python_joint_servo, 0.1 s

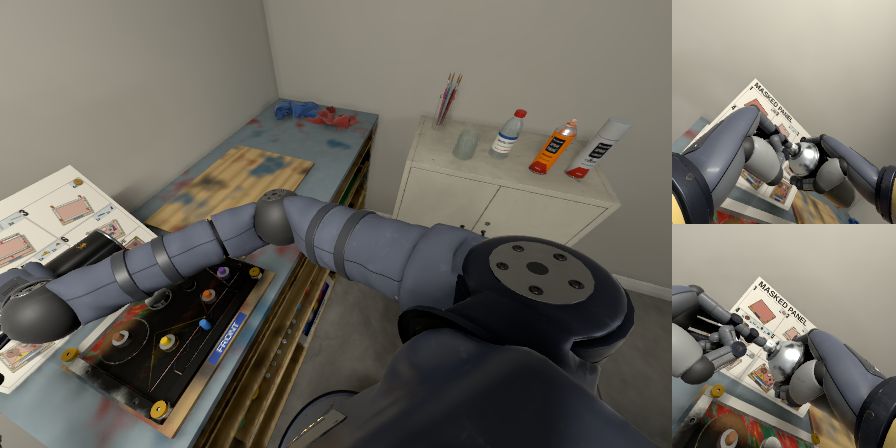R joints 73 -8 -87 77 13 -61 71, 584 245 1073, 42 20 -89, 78 43 46, 32, tips 12 24 122, 19 75 124, 4 65 124, -12 70 121, -28 102 103. L joints -8 53 -19 114 100 33 26, 540 293 1097, 76 -64 9, -61 -75 -25, 0, tips 21 -44 81, 17 -50 125, 6 -43 75, -10 -40 66, -22 -39 60. Torso joints 789. Base. Head -40 49. Camera 109 -51 1498, 50 -42 -75, -64 -77 0
right.servo_j([1.275, -0.140, -1.519, 1.344, 0.223, -1.064, 1.247])
right.gripper.move(0.032)
right.move_thumb(0.012, 0.024, 0.122)
right.move_index(0.019, 0.075, 0.124)
right.move_middle(0.004, 0.065, 0.124)
right.move_ring(-0.012, 0.070, 0.121)
right.move_little(-0.028, 0.102, 0.103)
left.servo_j([-0.137, 0.926, -0.325, 1.992, 1.741, 0.569, 0.445])
left.gripper.move(0.000)
left.move_thumb(0.021, -0.044, 0.081)
left.move_index(0.017, -0.050, 0.125)
left.move_middle(0.006, -0.043, 0.075)
left.move_ring(-0.010, -0.040, 0.066)
left.move_little(-0.022, -0.039, 0.060)
torso.move(0.789)
base.move(0.000, 0.000, 0.000)
head.move(-0.700, 0.855)

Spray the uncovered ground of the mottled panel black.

right.servo_j([1.296, -0.152, -1.530, 1.316, 0.242, -1.036, 1.235])
right.gripper.move(0.017)
right.move_thumb(0.017, 0.049, 0.115)
right.move_index(0.021, 0.060, 0.122)
right.move_middle(0.004, 0.061, 0.122)
right.move_ring(-0.012, 0.067, 0.120)
left.servo_j([-0.069, 0.890, -0.357, 1.962, 1.769, 0.534, 0.396])
left.move_thumb(0.022, -0.044, 0.081)
left.move_index(0.016, -0.054, 0.125)
left.move_middle(0.006, -0.044, 0.075)
head.move(-0.702, 0.855)
